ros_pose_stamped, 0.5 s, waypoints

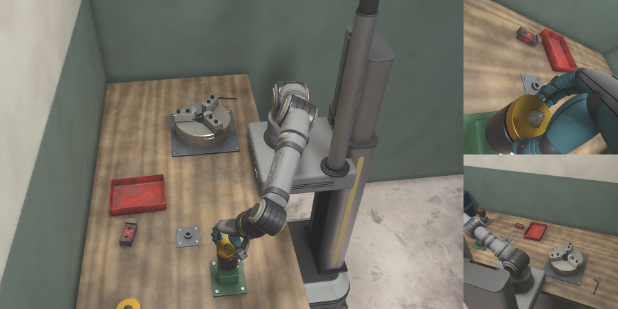R 307 446 138, 1 0 -100, 66 -75 0, 48, tips 13 9 104, 20 70 106, 6 69 106. Base. Camera 381 1134 1085, -9 -73 -67, -99 12 0
pose: {position: {x: 0.3071, y: 0.4455, z: 0.1380}, orientation: {x: 0.937, y: 0.350, z: 0.003, w: 0.001}}
gripper: {position: 0.0479}
thumb: {thumb_x: 0.0132, thumb_y: 0.0088, thumb_z: 0.1043}
index: {index_x: 0.0200, index_y: 0.0697, index_z: 0.1055}
middle: {middle_x: 0.0057, middle_y: 0.0690, middle_z: 0.1055}
base: {forward: 0.0000, left: 0.0000, turn_left: 0.000}

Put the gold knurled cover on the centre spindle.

pose: {position: {x: 0.3071, y: 0.4455, z: 0.1380}, orientation: {x: 0.937, y: 0.350, z: 0.002, w: 0.001}}
gripper: {position: 0.0719}
thumb: {thumb_x: 0.0130, thumb_y: -0.0043, thumb_z: 0.1043}
index: {index_x: 0.0200, index_y: 0.0825, index_z: 0.1058}
middle: {middle_x: 0.0057, middle_y: 0.0819, middle_z: 0.1058}
base: {forward: -0.0005, left: 0.0002, turn_left: 0.000}
